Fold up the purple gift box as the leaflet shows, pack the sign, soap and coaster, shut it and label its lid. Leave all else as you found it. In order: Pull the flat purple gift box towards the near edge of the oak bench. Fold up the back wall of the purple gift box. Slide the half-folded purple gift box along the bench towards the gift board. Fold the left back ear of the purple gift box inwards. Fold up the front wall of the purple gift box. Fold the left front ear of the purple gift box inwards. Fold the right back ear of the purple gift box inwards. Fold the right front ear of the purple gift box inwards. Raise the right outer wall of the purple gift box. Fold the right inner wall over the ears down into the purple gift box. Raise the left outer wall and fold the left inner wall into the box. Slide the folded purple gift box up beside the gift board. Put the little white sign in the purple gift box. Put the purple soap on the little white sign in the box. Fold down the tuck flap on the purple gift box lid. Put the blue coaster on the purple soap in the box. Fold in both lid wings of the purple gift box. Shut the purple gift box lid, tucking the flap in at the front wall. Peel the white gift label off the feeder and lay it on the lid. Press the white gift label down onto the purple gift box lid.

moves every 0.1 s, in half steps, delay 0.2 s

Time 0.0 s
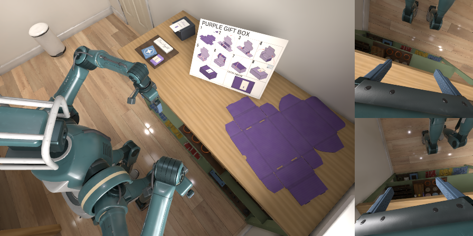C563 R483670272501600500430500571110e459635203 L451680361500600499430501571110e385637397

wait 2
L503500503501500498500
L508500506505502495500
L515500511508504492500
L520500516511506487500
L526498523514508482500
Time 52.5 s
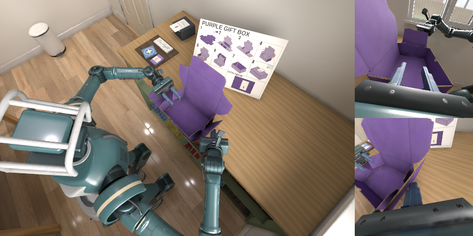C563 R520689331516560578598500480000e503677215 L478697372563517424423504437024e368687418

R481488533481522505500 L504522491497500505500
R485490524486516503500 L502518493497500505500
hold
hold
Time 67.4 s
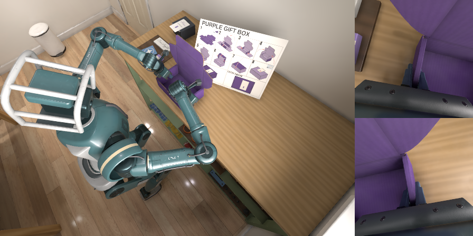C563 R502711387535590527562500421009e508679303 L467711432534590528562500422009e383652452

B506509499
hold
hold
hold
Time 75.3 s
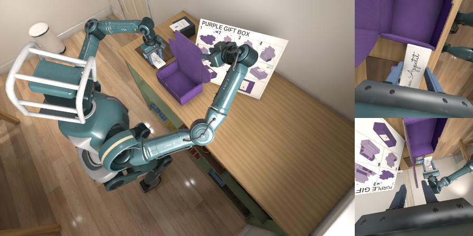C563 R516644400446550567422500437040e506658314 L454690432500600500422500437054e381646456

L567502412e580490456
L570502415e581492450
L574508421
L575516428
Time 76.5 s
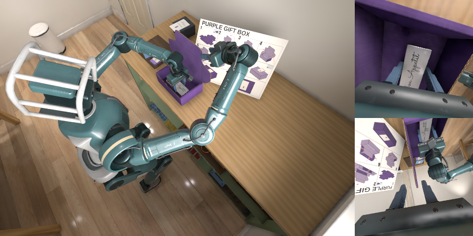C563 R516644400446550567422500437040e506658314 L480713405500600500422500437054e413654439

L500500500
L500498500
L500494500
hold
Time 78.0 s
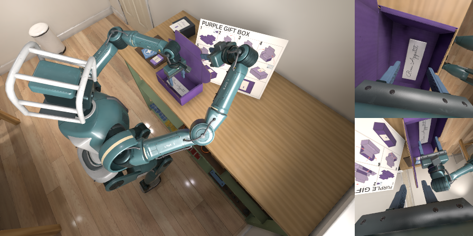C563 R516644400446550568422500437040e506658314 L475692410500600500422500438069e407645441

L435488581
L433496582
L433496582
L429496581500498500500
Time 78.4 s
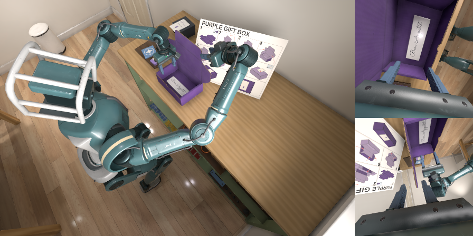C563 R516644400446550568422500437040e506658314 L463689424500600500422500438069e391644451

L428496579500496500526
L438502583500494502500
L452512590500494502500e442512516
L471526595500494502500
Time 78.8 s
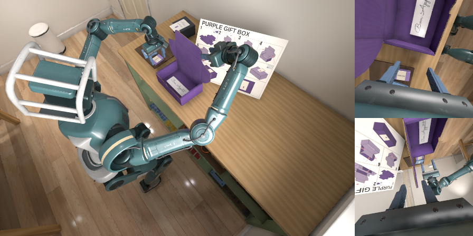C563 R516644400446550568422500437040e506658314 L449688442501600500423501436078e374647458

L489530591500494500500
L497524558
L501510520
L500500502
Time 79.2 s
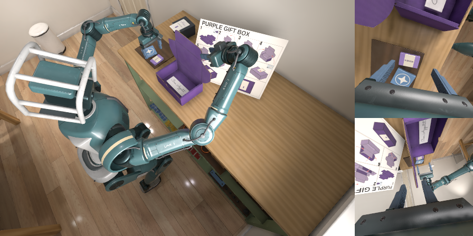C563 R516644400446550568422500438040e506658314 L443693461500600499426500433095e369650460

hold
L500504500
L500534498
L500568498500502500500
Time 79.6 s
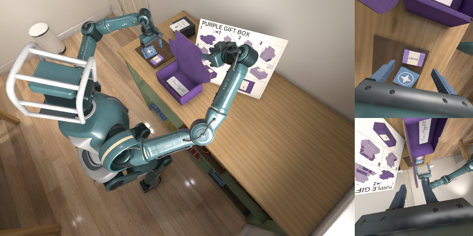C563 R516644400446550568422500437040e506658314 L443694462500600500426500433095e369651460

L500580500
L500570500
L500548498
L500526500500500500474
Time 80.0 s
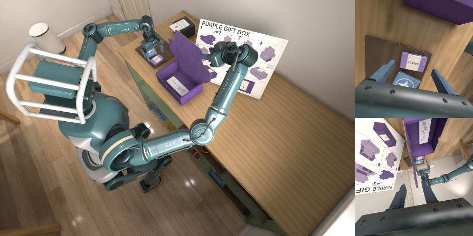C563 R516644400446550567422500437040e506658314 L443706462500600500425500434095e368657461

L500512500
hold
L500502500
hold
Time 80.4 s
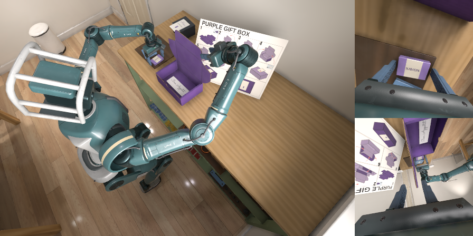C563 R516644400446550567422500437040e506658314 L443712461500600500425500434077e368658462

hold
hold
L500500500500500500494
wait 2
L500472500
L501444494e503472495
L501428471e502462493
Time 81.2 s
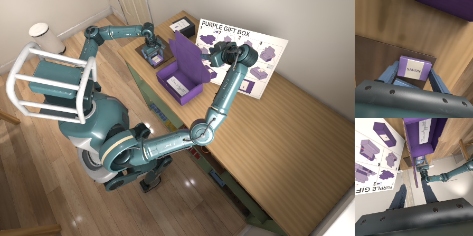C563 R516644400446550567422500437040e506658314 L443712461500600500425500434074e368658462

L500428449500502500500
L506434429
L514442421500502500500
L531462416500504500500
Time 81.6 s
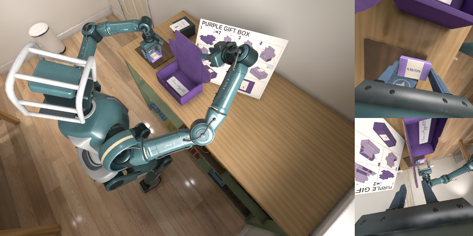C563 R516644400446550567422500437040e506658314 L443697454501600500425500434074e369650460

L548480417
L561494420500502500500
L565500421500502500500e576484467
L568504422500504500500e579488462
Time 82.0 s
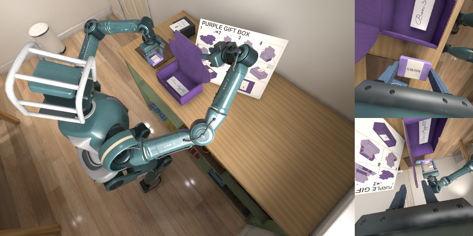C563 R516644400446550567422500437040e506658314 L453690434500600500423500436074e381646456

L571506425e579492459
L573506427e579494452
L572512431
L561532444
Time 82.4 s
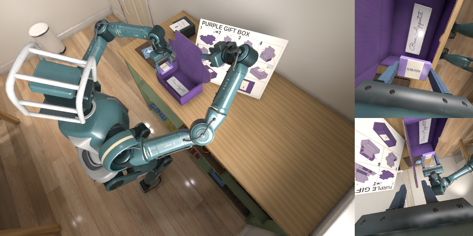C563 R516644400446550567422500437040e506658314 L466691420500600500422500437074e399644447

L546554460
L526570481
L514576497
L502562501
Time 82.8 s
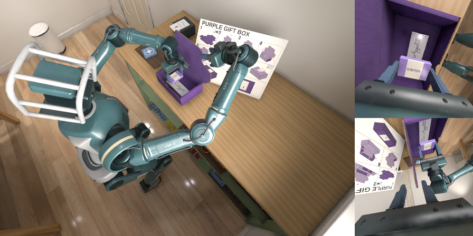C563 R516644400446550567422500438040e506658314 L477699409500600500422500437074e409648440

L500538500
L500516500
L500508502500500500515
L500502500
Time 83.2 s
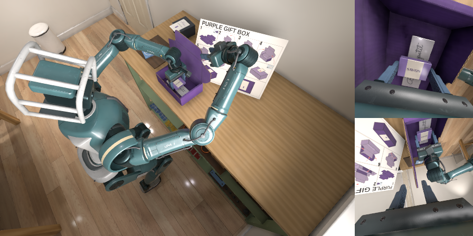C563 R516644400446550568422500437040e506658314 L478710409500600500422500437074e410653441

L500498500
hold
hold
hold
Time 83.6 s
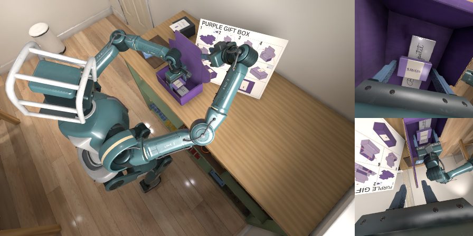C563 R516644400446550568422500437040e506658314 L478710409500600500422500437089e410653441

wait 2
R480514519 L499460502
R460530538499500502500 L493422506
R450538547497500505500 L480404519
R453536542497500503460 L465412535
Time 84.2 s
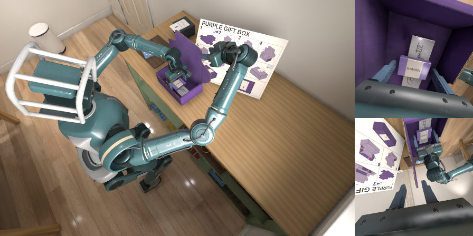C563 R512647404446550567422499438040e506660315 L478702410500600500422500437089e409649441

R471522525 L448440558
R490506509 L434472576e427488546
L428490585e418498551
R500498500 L428494585500502502500e418504544
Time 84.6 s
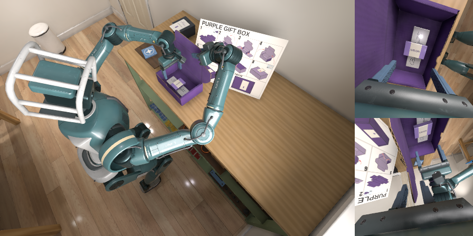C563 R506652409445550567422497438023e506664317 L469689419500600500422501437089e397644447

L426496586505506503500e423504537
R498500500502500500500 L425498582510510506500
R492500494512500489500 L423496580512514507500
R485502487519500477500 L423498580513514509516
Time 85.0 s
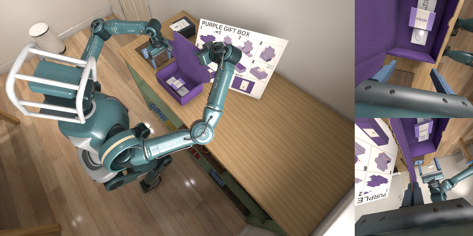C563 R506652410445550567422497438002e506663317 L454688437499600502420501440089e380645456

R480502484524500472500 L425500584513514509500
R479504482526498471500 L433504588513514509500
R479504482526498471500 L442510594513514509500
R479506482526498471500 L454516599512514507500e458510506
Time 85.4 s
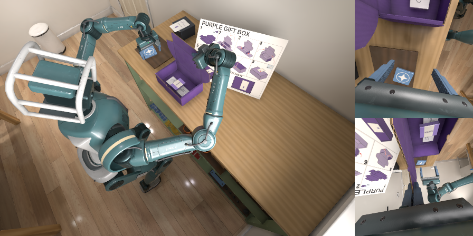C563 R502652407454550573423518439002e508668307 L438688454494599512414501449105e366647460

R480506484526498471500 L463520603512512507500
R480508484526498471500 L470520598512512507500
R482508486526498471500 L482516562508508506500
R485508487526498471500 L495506522
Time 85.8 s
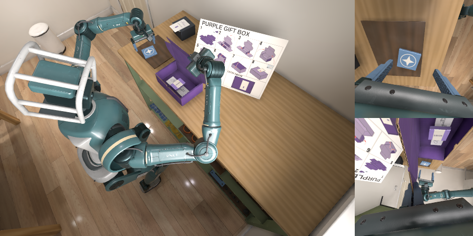C563 R498653403464545582430545444002e509672297 L428691476490597521410500457105e359650461

R487508491526498471500 L500500502502500500500
R490508492526500469500
R492508494526500469500
R492508494526498471500
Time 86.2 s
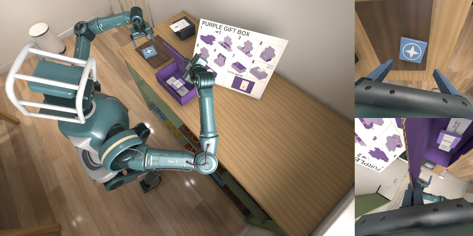C563 R494655401473537589442568454002e508677289 L427693481490597523409500459105e358650461

R492510494526498471500
R492510494526498469500
R495510495526500469500
R495510497522500472500
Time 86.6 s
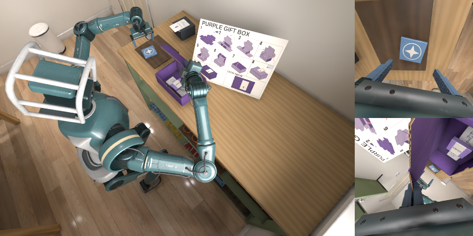C563 R492657399480524595462587470002e507682283 L427693481490597524409500459105e358650461

R497506497514500482500
hold
hold
hold
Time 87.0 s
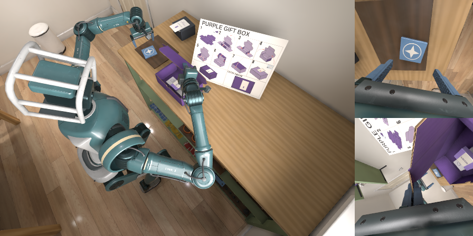C563 R492658398483517597474594479002e505684279 L427693481490597524409500459105e358650461

hold
R500504500511498487500 L509536502500498500500
R500508500521498476500 L517572504
R500510500524500472500 L515586505500498500500
R498510499524500472500 L507572502
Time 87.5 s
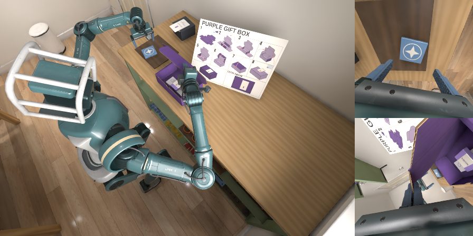C563 R492659398484513598480597484002e505687278 L428698481489597524409500458105e360653461

R498510499524500472500 L500550500
R498510499524500472500 L500528500500500500474
R500510500524500472500 L500512500
R500510500524500472500 L500506500
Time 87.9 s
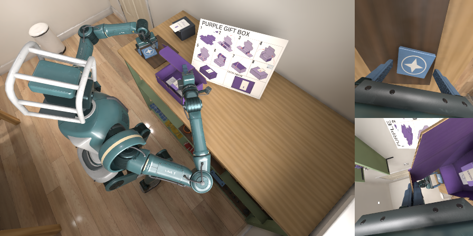C563 R492661398485499599500600501002e502692275 L429711482489597524409500458105e360657462

R500510500524500472500
R500508500524500470500
R500508502524500470500
R500508502524500470500
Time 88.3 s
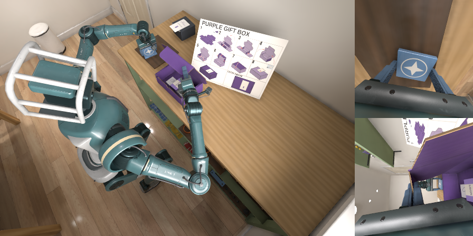C563 R491663398484486598521596517002e499700276 L429712482489597524409500458084e360658462

R503510503524502470500 L500500500500500500494
R503508503524502470500
R503508503524500470500
R503506503522500472500
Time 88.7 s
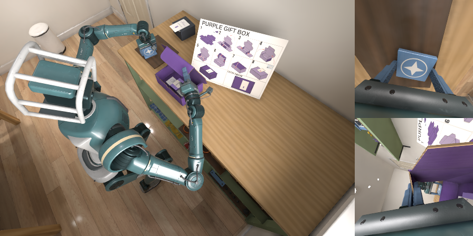C563 R492665399480474594540586532002e491717283 L429712482489597524409500458084e360658462

R502506501516502480500
hold
hold
hold
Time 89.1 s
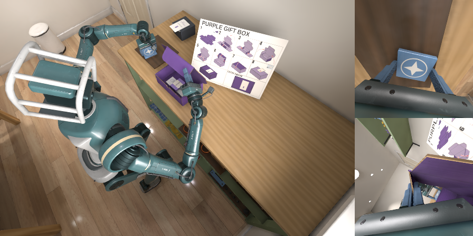C563 R493666399475465590553574543002e484726290 L429712482489597524409500458084e360658462

R500496502490500511538 L501470498
R503490503480498521500 L502442491500502500500e499470494
R505490503475496526500 L504436472500514500500e497472495
R507492502475498526500 L505452453500528500500e491480496
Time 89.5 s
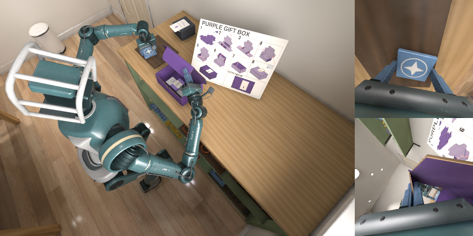C563 R493665399477470592546580538015e489721287 L429706481490597524409500458084e360655462

R505490503475498526500 L506460441500536500500
R504490501478498528500 L509460434500538500500
R505492503478498528500 L508464432500538500500
R507492502476498528500 L510466432498538500500
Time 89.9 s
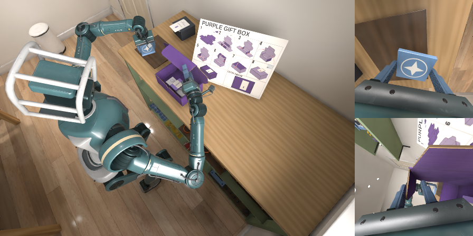C563 R494663400480480596531592525040e498706280 L430698471495597526403501478084e359651461

R507490502475498526500 L515470433498538500500
R509490502475498526500 L521476435500538500500
R509490502476500528500 L532484437500538500500
R508490500476502528500 L539492439500538500500
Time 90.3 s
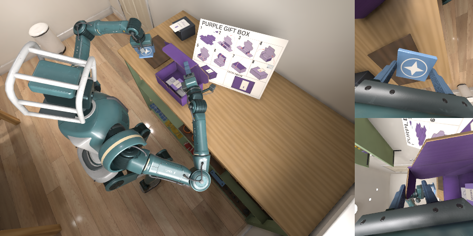C563 R495661401481494598509599507040e503693278 L434690455503596526400500509084e360648460

R508488500475500526500 L545498438498538500500e543486492
R510488500475500526500 L548500441500538500500e545486489
R511486495476500528500 L550502441500538500500e549490488
R512486489478500528500 L550502441500538500500e551494488
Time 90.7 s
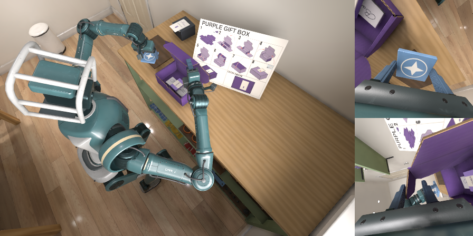C563 R497659401482506598491599492040e505685279 L442689444509597524406500533084e369645459

R517482477477500526500 L550502441500538500500e550492486
R521478466475500526500 L550502441500538500500
R523476459475500526500 L550502441500538500500
R522478462477500526500 L552502440500536500500
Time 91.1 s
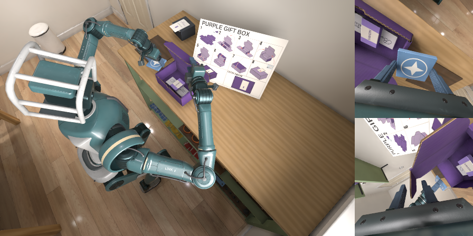C563 R501654396479520596469591474040e506679278 L453690430516597521421500561084e380644456

R513486476487500515500 L561504438500526498500
L570506434500516498500
R500500500 L574514433
R500500500500500500500 L572526442
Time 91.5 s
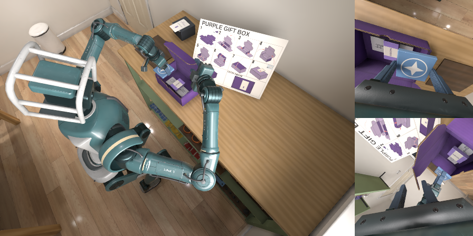C563 R503651391476527593458584465040e506676277 L466691416520597517435500576084e394644450

L551552465
L527572492
L507562504
L500538502
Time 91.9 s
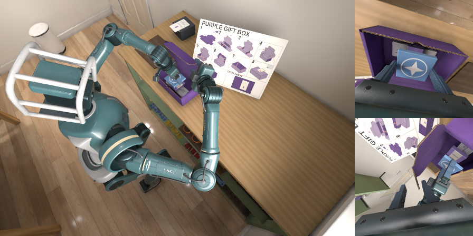C563 R503651391476527593458584464040e506676277 L477701408520597517435500576084e406648443

L500518500500500500500
L500508500500500500515
L500500500
L498496500
